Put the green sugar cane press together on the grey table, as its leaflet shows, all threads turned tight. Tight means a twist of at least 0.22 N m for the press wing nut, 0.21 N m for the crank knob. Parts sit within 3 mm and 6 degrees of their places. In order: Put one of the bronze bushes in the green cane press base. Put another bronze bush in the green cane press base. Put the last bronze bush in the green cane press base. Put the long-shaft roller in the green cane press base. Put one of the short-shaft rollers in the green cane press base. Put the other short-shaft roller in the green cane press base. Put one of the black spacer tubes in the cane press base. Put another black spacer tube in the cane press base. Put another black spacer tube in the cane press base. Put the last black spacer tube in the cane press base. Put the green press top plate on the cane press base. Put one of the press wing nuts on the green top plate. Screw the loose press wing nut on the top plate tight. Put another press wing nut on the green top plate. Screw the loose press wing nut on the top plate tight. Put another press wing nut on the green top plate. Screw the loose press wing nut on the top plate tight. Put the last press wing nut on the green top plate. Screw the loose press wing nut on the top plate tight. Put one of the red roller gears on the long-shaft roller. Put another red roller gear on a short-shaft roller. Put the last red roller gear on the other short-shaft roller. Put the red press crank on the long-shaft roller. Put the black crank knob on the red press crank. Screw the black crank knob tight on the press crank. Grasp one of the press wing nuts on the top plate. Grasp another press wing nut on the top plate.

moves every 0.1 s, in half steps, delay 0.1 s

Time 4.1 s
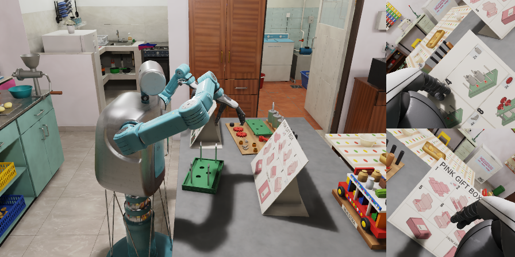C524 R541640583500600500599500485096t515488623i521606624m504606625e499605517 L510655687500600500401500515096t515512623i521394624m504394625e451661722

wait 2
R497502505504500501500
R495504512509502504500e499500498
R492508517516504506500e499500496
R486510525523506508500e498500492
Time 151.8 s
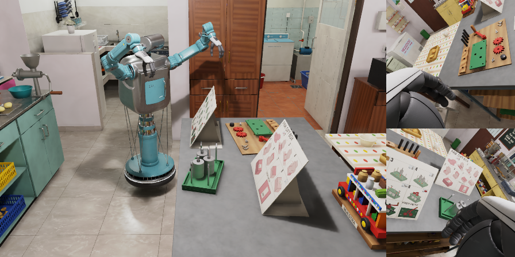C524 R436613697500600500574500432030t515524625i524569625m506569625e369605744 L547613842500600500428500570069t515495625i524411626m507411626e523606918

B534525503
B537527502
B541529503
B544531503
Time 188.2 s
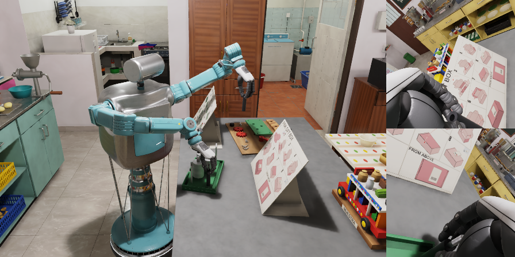C524 R515687551504600498572496430013t516533624i525561626m506561625e427626545 L562617610500600500435500576010t516466625i524442625m507442626e543605691

Rt500494500i499507500m500507500
hold
Rm501503500
Rt499499500
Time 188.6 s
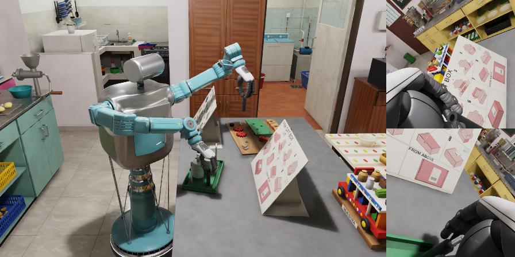C524 R515687551504600498571496430026t516527624i524568626m506568625e427626545 L562617610500600500435500576010t516466625i524442625m507442626e543605691

hold
hold
Rt500499500
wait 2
R498482501 L487506489500496500500
R495462497 L473512478500492500500
R478446489 L455520465500490500500
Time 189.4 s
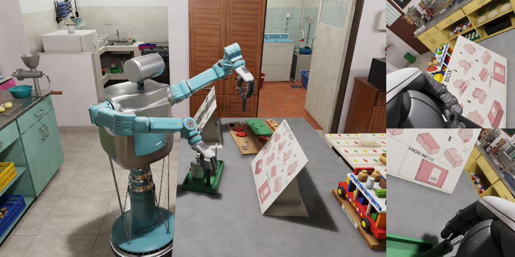C524 R515686551504600498571496430027t515526624i524568626m507568625e427626545 L561617609500600500434500575010t516466625i524442625m507442626e543605691

R459440480 L442526454500486500500
R433448467501502502500e434464472 L431532444499482498500
R409460457e409468465 L420536437498480499500t501491498
R397466452501504502500e397478466 L417538434498478501500t501490497m499505498e479474431
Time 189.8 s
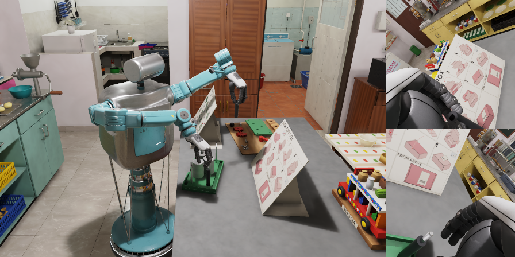C524 R507674547504600498571496430027t515526624i524568626m507568625e418619541 L550623599500600500426500568010t516466625i524442625m507442626e542602683

R397470450e394486471 L417540434500478500500t501489497i499504499e472474423
R397470450501504502500 L417538434498478501500i499505498e464474416
R397470452 L418540436498478501500
R397470452501502504500 L417536434498478499500
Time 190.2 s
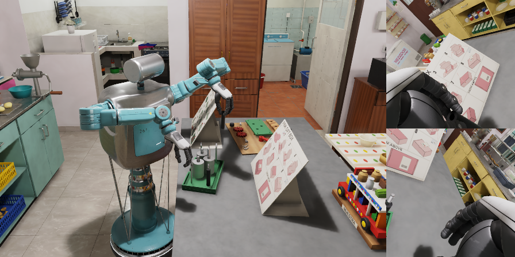C524 R484667536503600498569496428027t515526624i524568626m507568625e395616535 L532632585501600499416501555009t516465625i524441625m506442626e536597667

R397470452501504504500 L417538434499478498500
R399470449 L417538434500478500500
R399470449501504504500e400510515 L418538436498478501500e430502411
R400470453e406510522 L418538437498480499500
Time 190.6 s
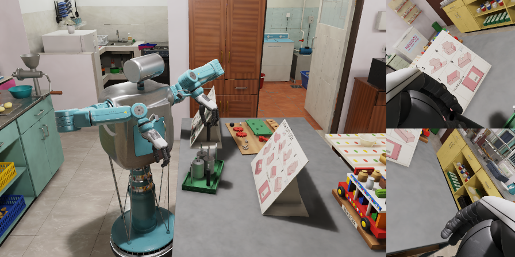C524 R462661526502600498568497427027t515526624i524568626m507568625e371618534 L514640570502600499408502540009t516465625i524442625m506442626e524596646

R403470456502502501500 L423538440498480499500
R418476460502502501500 L444544453500484500500e451540435
R435482468501504502500 L465548470500492500500e478550450
R459486478 L484542486498496501500e498544471
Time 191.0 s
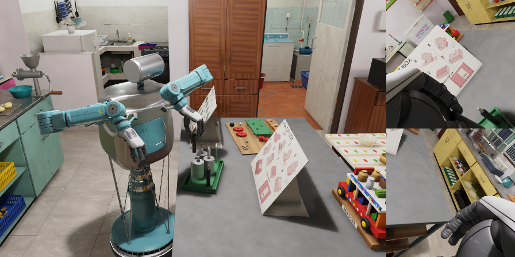C524 R441655516501600500566499425027t515526624i524568626m507568625e353621539 L498649558503600499404503526009t516465625i524442625m506442626e509600629

R473490487 L495528495t500493498i499503499m500504499e506530486
R486496494501500502500 L500514500
hold
hold
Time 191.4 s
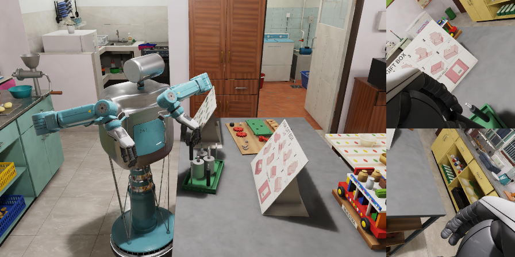C524 R435652513500600500566499425027t515526624i524568626m507568625e348623541 L496655556502600498403503525009t516466625i524441625m506441626e510607625

hold
L500500500502500499500
L498504499506500498500
L498508499508500498500
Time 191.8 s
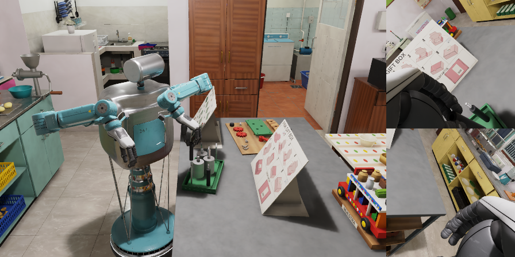C524 R435653513500600500566500425027t515526624i524568626m507568625e348623541 L496655556502600499403503525009t516466625i524441625m506441626e510607625

L499510498508500500500
L501510498
L500510500502500499500
L500506500
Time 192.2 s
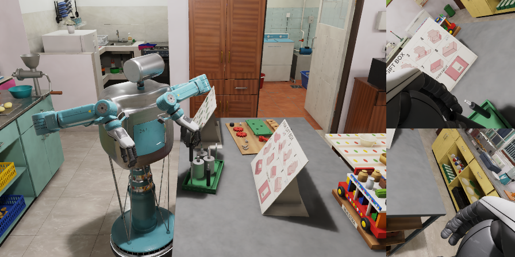C524 R435653513500600500566500425027t515526624i524568626m507568625e348623541 L496657556503600504403502525009t516466625i524441625m506441626e508608623

L500504500
L500504500
L500506500
L500508500
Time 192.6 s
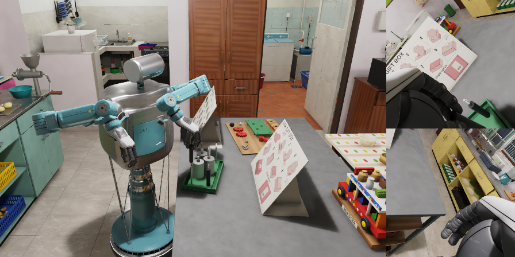C524 R435653513500600500566500425027t515526624i524568626m507568625e348623541 L496659556503600504403502525009t516466625i524441625m506441626e508609623

L500508500t499493498m500505498
hold
L500502500
hold
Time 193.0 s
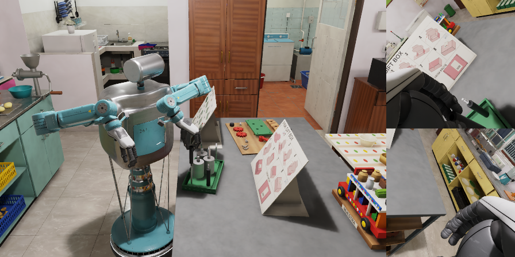C524 R435653513500600500566500425027t515526624i524568626m507568625e348623541 L496660556503600504403502525009t516466625i524441625m507442626e508610623

hold
L500528500e509526493
L500556500e515546488
L502566499
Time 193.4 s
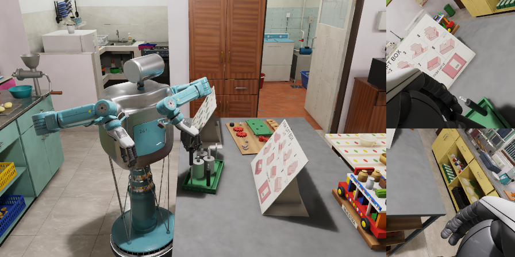C524 R435653513500600500566500425027t515526624i524568626m507568625e348623541 L496664556503600504403502525009t515466625i524441625m507442626e509612622

L500568500e512546492
L498576501t501491497i499504499e511560489
L499566498t501493498m500503498
L500552500e504544493
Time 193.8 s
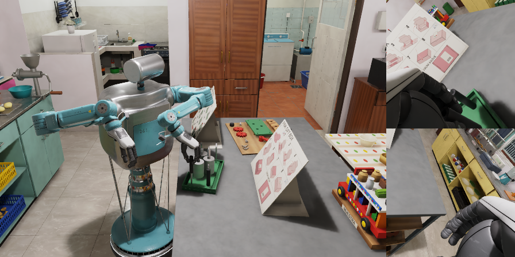C524 R435653513500600500566500425027t515526624i524568626m507568625e348623541 L496679556503600504403502525009t515466625i524441625m507442626e512623620

L498542501e505542496
L500530500e503530497
L500518500t501494499i500503499m500503499
L500508500t500498500i500501500m500501500
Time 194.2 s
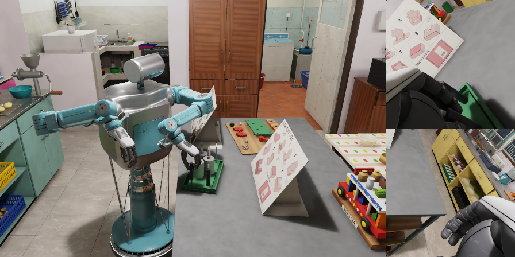C524 R435653513500600500566500425027t515526624i524568626m507568625e348623541 L496687556503600504403502525010t515466625i524441625m507442625e513631619

Lt500501500i500499500m500499500
Li500498500m500499500
Lt500502500i500498500m500498500
Lt500502500i500497500m500497500
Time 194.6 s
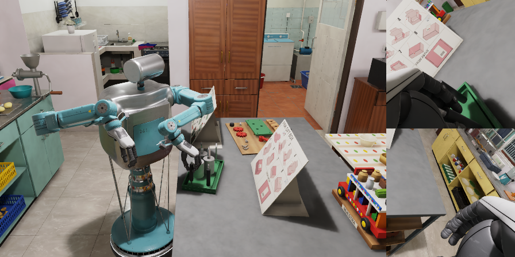C524 R435653513500600500566500425027t515526624i524568626m507568625e348623541 L496688556503600504403502525013t515468625i524439625m507441626e513632619

Lt500505500i499494500m500493500
Lt500506500i500494500m500492500
hold
Li500498500
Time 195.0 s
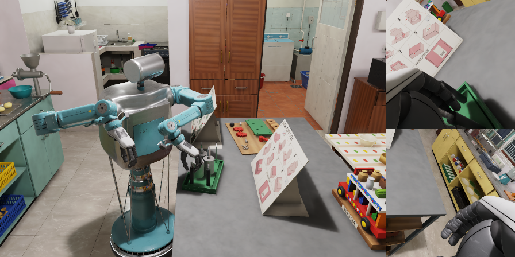C524 R435653513500600500566500425027t515526624i524568626m507568625e348623541 L496687556503600504403502525024t514473625i524434625m507434626e513632619

hold
Lt501500500
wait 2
R500486500 L500482500
R500472500 L502464499
R501454502 L514444498500506500500
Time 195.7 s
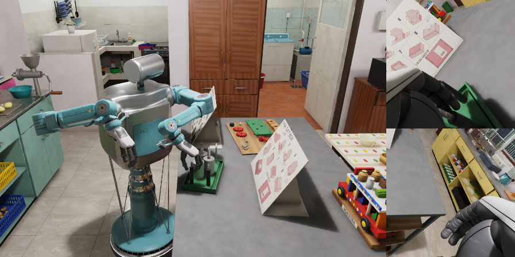C524 R435652513500600500566500425027t515526624i524568626m507568625e349623541 L496686556503600504403502525027t515474625i524432625m507432626e513631619

R498444501 L527432499500514500500
R499444502 L549424499498526501500
R501450502500502500500 L566422498499536502500t500502500i500498500m500499500e553454550
R502462501 L574420498499540502500
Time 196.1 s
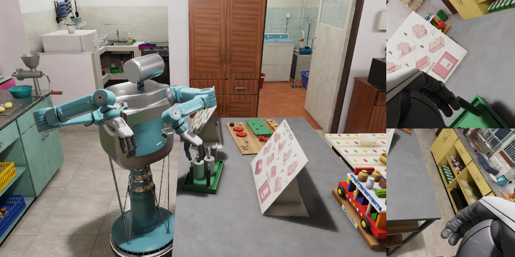C524 R434641513500600500566500425027t515526624i524568626m507568625e351619541 L502672556503600503406502535027t515474625i524432625m507432626e518624624

R500476500 L574420498499540502500
L576422498499540502500m500500499
L576420498499540502500
R500500500 L576420498498540501500
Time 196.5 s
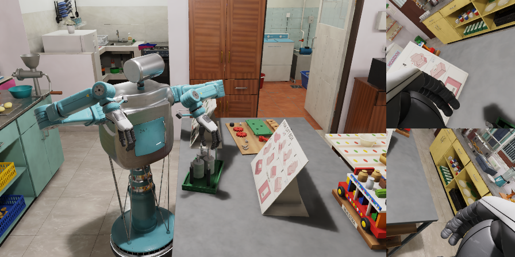C524 R434635513500600500565500424027t515526624i524568626m507568625e352617541 L518655555502600501421501561030t515476625i524431625m507431626e529617636

L576420498498540501500
L574424496501540502500
L572428497501538502500
L560438498500532500500
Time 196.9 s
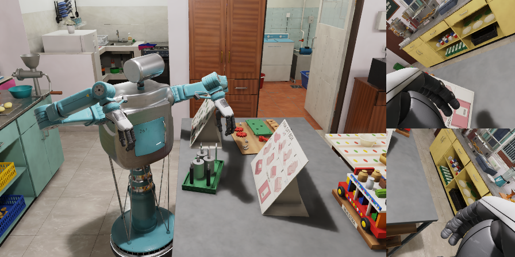C524 R434635513500600500565500424027t515526624i524568626m507568625e352617541 L534638555501600500442500582030t515476625i524431625m507431625e533613643

L547450497500526500500
L532466497500520500500
L520478499499512498500
L508490500
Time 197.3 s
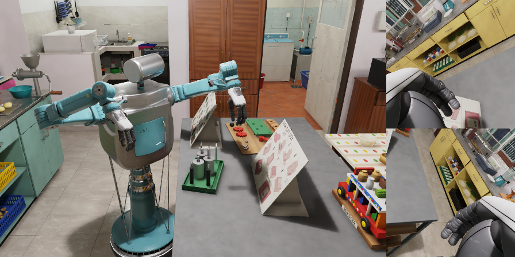C524 R434635513500600500565500424027t515526624i524568626m507568625e352617541 L545626554499600500460500592030t515476625i524431625m507431625e530610641

hold
L502500499500500500500
hold
L500500500
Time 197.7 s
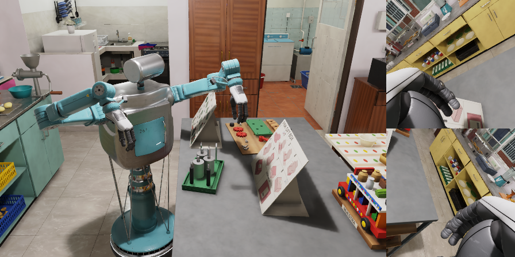C524 R434635513500600500565500424027t515526624i524568626m507568625e352617541 L546625554500600500462500592030t515476625i524431625m507431625e530610640

hold
hold
B499501500
B495503499
B490505497
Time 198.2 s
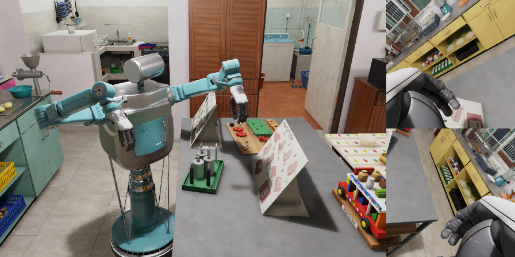C524 R434635513500600500565500424027t515526624i524568626m507568625e352617541 L546625554500600500462500592030t515476625i524431625m507431625e530610641

B485508495
B479511493
B474514492
B470517491
